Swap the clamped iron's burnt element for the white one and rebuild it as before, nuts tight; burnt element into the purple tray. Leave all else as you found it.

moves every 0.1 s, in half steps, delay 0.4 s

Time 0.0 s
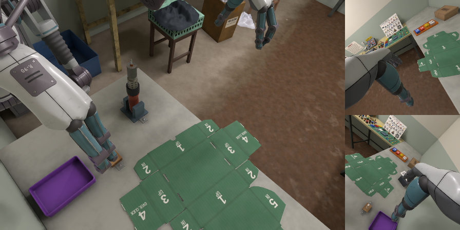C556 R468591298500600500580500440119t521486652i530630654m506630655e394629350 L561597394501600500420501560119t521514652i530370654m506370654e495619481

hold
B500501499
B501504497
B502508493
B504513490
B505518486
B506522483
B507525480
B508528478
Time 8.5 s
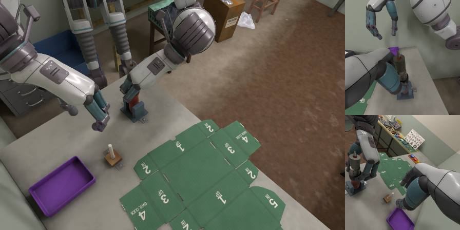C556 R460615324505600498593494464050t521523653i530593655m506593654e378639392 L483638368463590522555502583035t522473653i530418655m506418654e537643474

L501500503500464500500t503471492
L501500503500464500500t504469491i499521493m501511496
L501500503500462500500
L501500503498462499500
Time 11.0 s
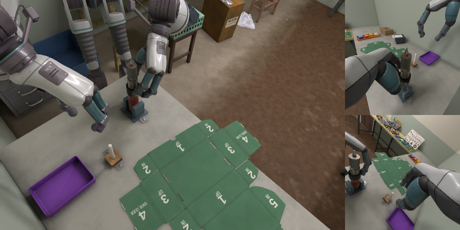C556 R460615324505600498593494464050t521523653i530593655m506593654e378639392 L487638371450583475458502591038t521473653i532412656m506417654e520657504

L446500451t500497500i499499500
L424500457
L417502476500500500500t504493500e471506472
L431502493498500499500t505487500e502498492
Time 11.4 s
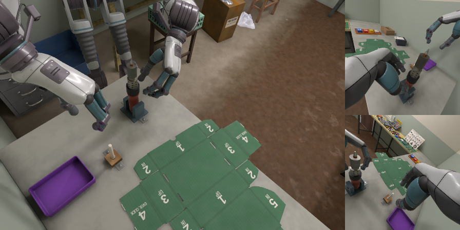C556 R461615324505600498593494464050t521523653i530593655m506593654e378639392 L493639371436570469458502591043t521476653i531412655m506412654e521658511

L474500521498502499500t503492500
L518500543t501499500
L558500550500502500500t499501500
L580498540500504500500t499502500
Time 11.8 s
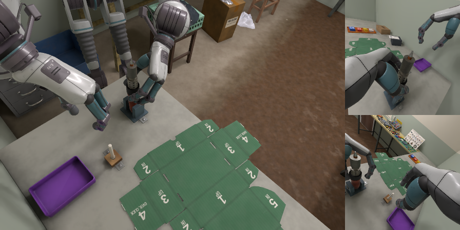C556 R461615324505600498593494464050t521523653i530593655m506593654e378639392 L481638365435570470459501591046t520478653i530411655m506411654e515659505

L581500522m500508498
L566500502i499508499m500505499
L524500476502502501500m500501500
L484500459i500501500
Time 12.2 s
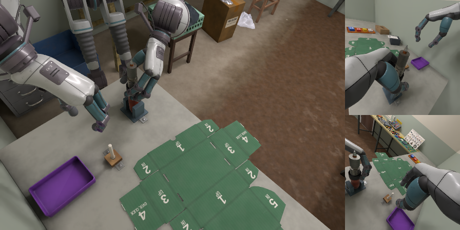C556 R461615324505600498593494464050t521523653i530593655m506593654e378639392 L481638370435570470460503592044t522472653i530410655m506404656e521658512

L442500452500502500500
L420502462500502500500i500499500
L416500480
L432502495498500499500t505488500
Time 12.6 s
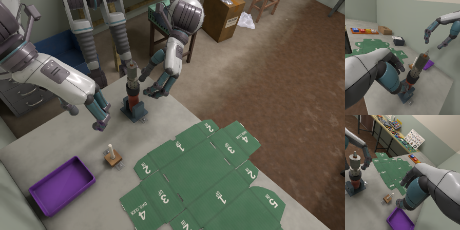C556 R461615324505600498593494464050t521523653i530593655m506593654e378639392 L494639372434570472462502592040t521473653i530412655m506412654e531654514

L474500521498502499500t503493500
L518500541t501498500
L561498545500502500500t500501500
L583498537
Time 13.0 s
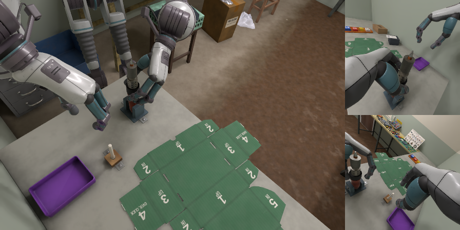C556 R461615324505600498593495464050t521523653i530593655m506593654e378639392 L480638365433570473464501593045t520477654i530411655m506412654e523657505

L584500518502502501500t499501500
L565500500i499507499m500505499
L525498474500502500500m500501500
L482500459500504500500i500501500
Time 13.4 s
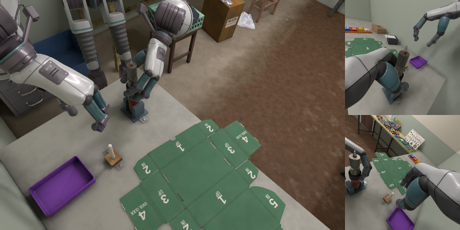C556 R460615324505600498593494464050t521523653i530593655m506593654e378639392 L483638371434570474465502594046t522472653i530406655m506405656e528655512

L441500456m500499500
L419500466
L414502485500500500500
L431504499498500499500t505487499
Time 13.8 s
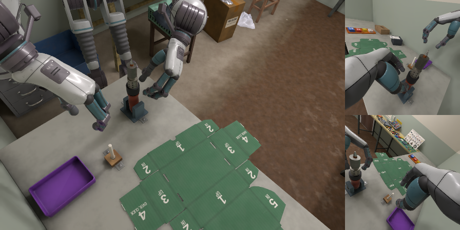C556 R461615324505600498593494464050t521523653i530593655m506593654e378639392 L493638370433570475467502594040t521473653i530412655m506412655e533653510

L476500522498502499500t503492499
L519500540t501498500
L562498543500502500500t500501500
L584500533
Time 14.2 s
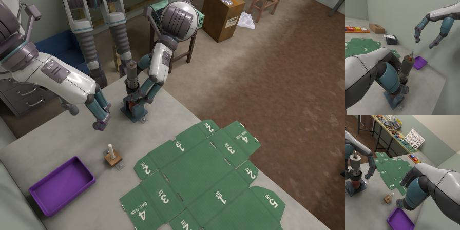C556 R461615324505600498593495464050t521523653i530593655m506593654e378639392 L480638365432570477468501595046t520478654i530412655m506411655e526655504

L586500513500502500500m499508498
L570500499i499507499m500505499
L540498494m500501499
L514498494
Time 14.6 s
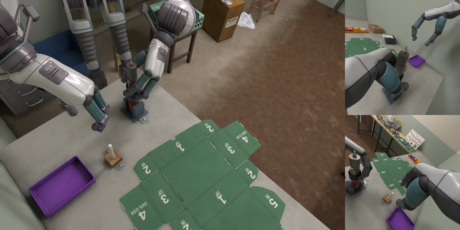C556 R460615324505600498593494464050t521523653i530593655m506593654e378639392 L483638371432570477470502595046t522472653i530406656m506404656e531654511

Lm500499500
hold
hold
L485500482500502500500
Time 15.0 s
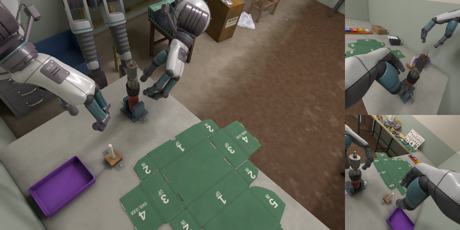C556 R461615324505600498593494464050t521523653i530593655m506593654e378639392 L495638372432570477471502596040t522472653i530412655m506412654e537651513

L465502466
L436502458500504500500
L417502469
L414502487500502500500
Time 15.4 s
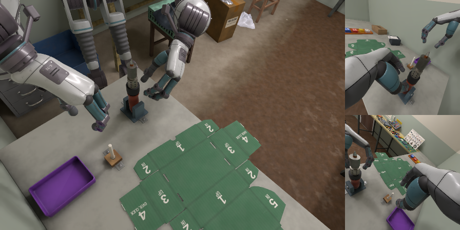C556 R460615324505600498593494464050t521523653i530593655m506593654e378639392 L495638371432570477470502596040t522472653i530412655m506411654e537651512

L432502503500500500500t505487500
L478500524
L521500538500502500500t500498500
L565500540t499501500
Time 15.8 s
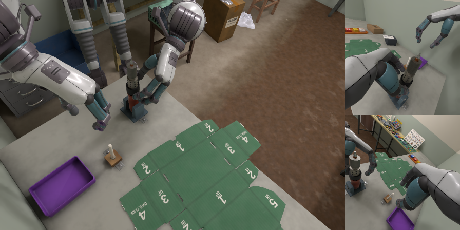C556 R461615324505600498593495464050t521523653i530593655m506593654e378639392 L482638365431570480473502596049t519481653i530412655m506411654e529654503

L586498527
L586500508500502500500i500501500m500508498
L565498493i500507499
L523498474500502500500m500501500
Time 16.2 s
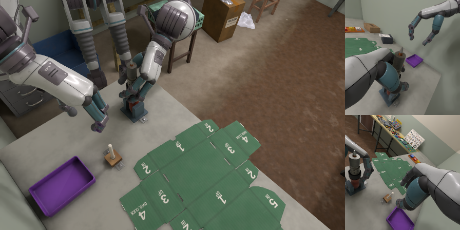C556 R460615324505600498593494464050t521523653i530593655m506593654e378639392 L479638370431570480474502597041t522471653i530412655m506407656e531654508

L479500462500502500500i500501500
L436502463500502500500
L414500473500502500500i500499500
L412502493500502500500t505495500
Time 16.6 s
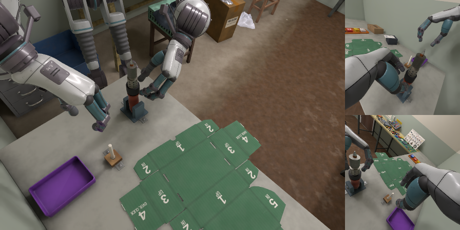C556 R461615324505600498593494464050t521523653i530593655m506593654e378639392 L493638371431570481475502597041t521472653i530411655m506412654e539650511

L431504505t507487500
L478500524500502500500t504491499
L524500537t501498500
L566498536500502500500t499501500
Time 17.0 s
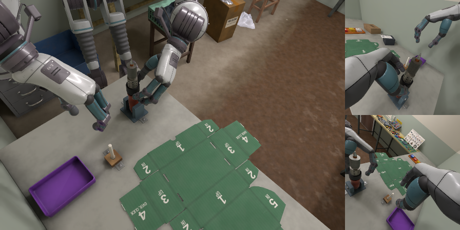C556 R461615324505600498593495464050t521523653i530593655m506593654e378639392 L485637366430570483477501597051t516483653i530412655m506412654e535651503

L586500525500502500500
L586502506i500501500
L564500489500502500500i499507499m500504499
L520498471500502500500m500501500
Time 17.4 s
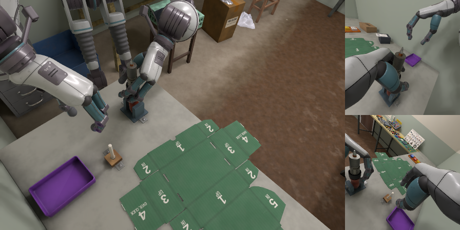C556 R460615324505600498593494464050t521523653i530593655m506593654e378639392 L478638369430570484479502598039t523470653i530411655m506411655e532653505

L476500463500502500500i500501500
L435502467500502500500
L415500477500502500500
L411502497500502500500
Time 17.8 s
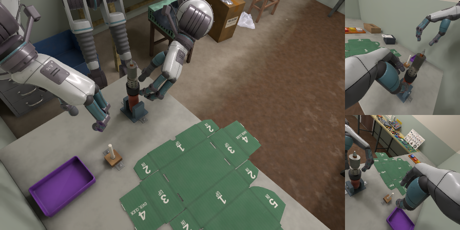C556 R461615324505600498593494464050t521523653i530593655m506593654e378639392 L494638370430570484480502598040t522472653i530411655m506412654e542648507

L430504509t506487500
L479500525500502500500
L524498537t501498500e514498536
L569498533t499501500
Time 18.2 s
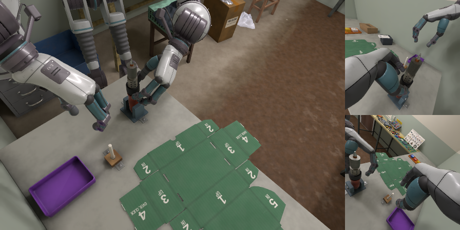C556 R461615324505600498593495464050t521523653i530593655m506593654e378639392 L482637365430570486482501598050t518482654i530412655m506412655e535651500

L588502522500502500500
L585500502i500501500
L565500487500502500500i499507499m500504499
L520498471500502500500m500501500
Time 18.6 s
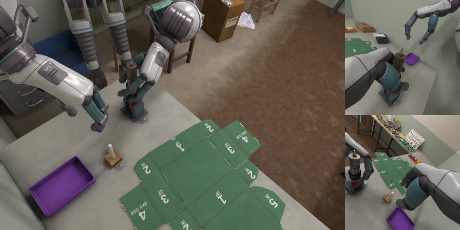C556 R460615324505600498593494464050t521523653i530593655m506593654e378639392 L478637369430570487483502599039t522471653i530412655m506411655e535652504

L474500462500502500500i500501500
L433500468500502500500m500499500
L414502481500502500500i500499500
L414502500500502500500
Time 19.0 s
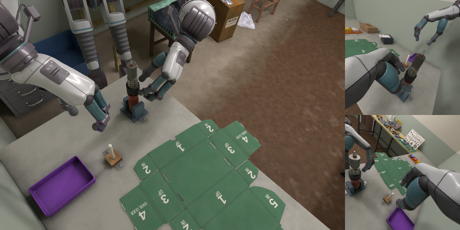C556 R461615324505600498593494464050t521523653i530593655m506593654e378639392 L494638370429570488485502599040t521472653i530412655m506412655e543648506

L431504512t506487499
L479500527500502500500t504491499
L525498535t501498500
L570498531t499501500
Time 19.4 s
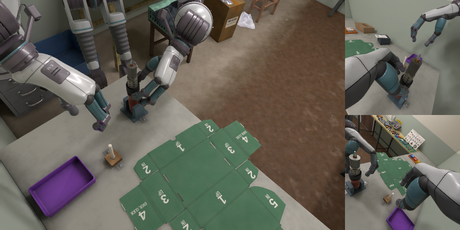C556 R461615324505600498593495464050t521523653i530593655m506593654e378639392 L482637365429570490487501599050t518482654i530412655m506411655e537650499

L589500516500502500500
L587502496m499508498
L567500486500502500500i500507499
L536498486m500501499
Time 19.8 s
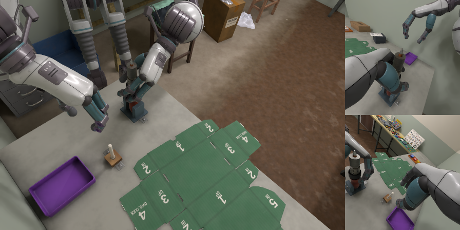C556 R460615324505600498593494464050t521523653i530593655m506593654e378639392 L478637369429570491488501599039t523471653i530411655m506411655e537651503

Li500501500
L501500498m500499500
hold
hold
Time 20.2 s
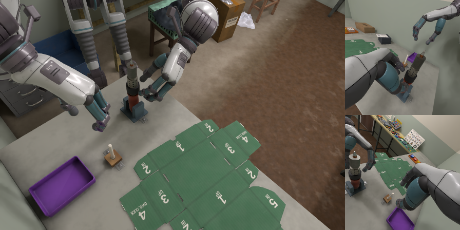C556 R461615324505600498593494464050t521523653i530593655m506593654e378639392 L495637369429570491490502599040t521472653i530411655m505412654e546646505

L482500484500502500500
L459502472
L429502471500502500500
L412502487500502500500
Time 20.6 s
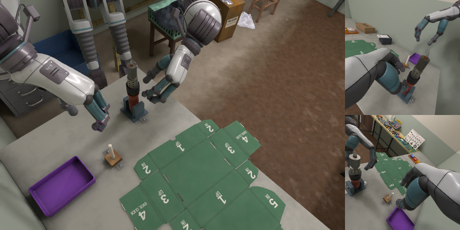C556 R460615324505600498593494464050t521523653i530593655m506593654e378639392 L495637369429570491490502599041t521472653i530411655m506411654e546646505

L413500504500502500500t505495500
L432502516t507487500
L481500527500500500500e490508524
L529500534500502500500t500498500e514498536
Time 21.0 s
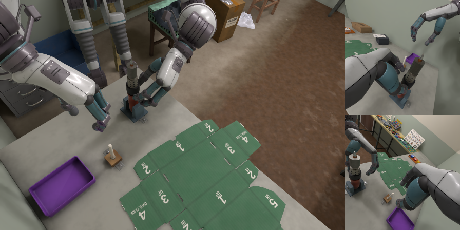C556 R461615324505600498593495464050t521523653i530593655m506593654e378639392 L487637365429570493491501600050t516482653i530411655m506411654e543647500

L571500527t499501500
L589498511
L586500494m500508498
L563500480i499507499
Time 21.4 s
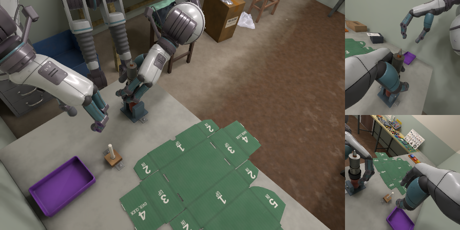C556 R460615324505600498593494464050t521523653i530593655m506593654e378639392 L478637370429570494492501600040t523471653i530411655m506410654e539650502

L516498469m500501500
L470500468
L430502476
L413500489
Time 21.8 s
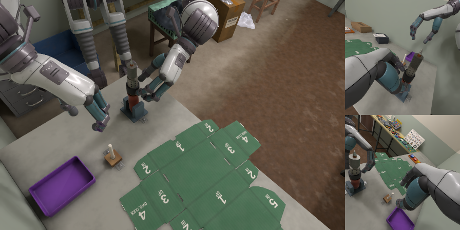C556 R461615324505600498593494464050t521523653i530593655m506593654e378639392 L492637370429570494493502600041t522472653i530410655m506411654e545646504

L412502506
L432504516t506488500
L481500527t503491499
L529500534t501498500
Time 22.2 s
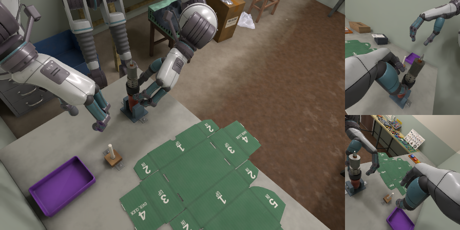C556 R461615324505600498593494464050t521523653i530593655m506593654e378639392 L487637365429570495493501600049t516482653i530412655m506411654e544646498

L571500527t499501500
L589500511
L586500494i500501500m500508498
L562500482i500507499
